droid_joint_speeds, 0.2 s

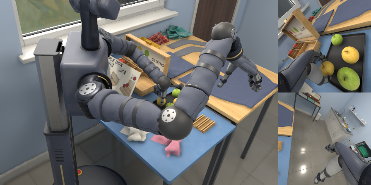R joints 111 45 -72 92 -101 97 -135, 568 -224 536, 0 0 -100, 100 0 0, 96, tips 15 -12 123, 21 106 124, 4 106 125, -13 107 122, -28 104 102. L joints 45 47 -75 107 33 -110 140, 441 306 46, 0 0 -100, -11 -99 0, 48, tips 15 -15 124, 24 -78 125, 6 -78 125, -10 -40 61, -21 -39 55. Torso joints 727. Base. Camera 121 -965 1061, 11 79 -60, 99 -9 7

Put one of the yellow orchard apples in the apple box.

[0.00, 0.00, 0.00, 0.00, 0.00, 0.00, 0.00, 0.00, 0.000, 0.000, 0.000, 0.000, 0.000, 0.000, 0.000, 0.000, 0.000, 0.000, 0.000, 0.000, 0.000, 0.000, 0.000, 0.00, 0.00, 0.00, 0.00, 0.00, 0.00, 0.00, 0.65, 0.000, 0.000, 0.000, 0.000, 0.000, 0.000, 0.000, 0.000, 0.000, 0.001, 0.000, -0.014, -0.004, -0.001, -0.007, 0.000, 0.000, 0.000, 0.00]
